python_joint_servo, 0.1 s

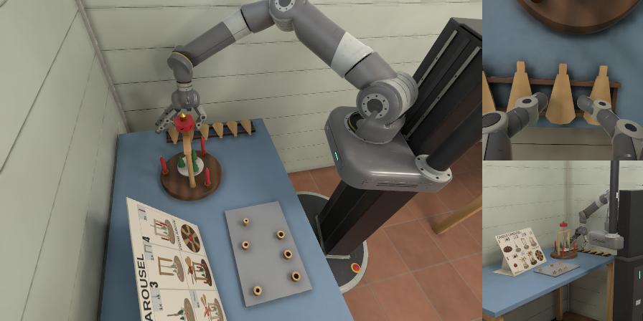R joints 48 68 42 74 -54 67 -37, 666 -222 52, -1 18 -98, 97 25 3, 42, tips 0 -34 176, 30 124 157, 0 31 178, -30 124 157. Torso joints 775. Base. Camera 473 573 774, -4 -65 -76, -100 -1 6
arm.servo_j([0.838, 1.183, 0.734, 1.285, -0.947, 1.177, -0.654])
arm.gripper.move(0.042)
arm.move_thumb(0.000, -0.034, 0.176)
arm.move_index(0.030, 0.124, 0.157)
arm.move_middle(0.000, 0.031, 0.178)
arm.move_ring(-0.030, 0.124, 0.157)
torso.move(0.775)
base.move(0.000, 0.000, 0.000)

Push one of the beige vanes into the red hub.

arm.servo_j([0.832, 1.198, 0.727, 1.285, -0.947, 1.158, -0.645])
arm.move_ring(-0.030, 0.125, 0.157)
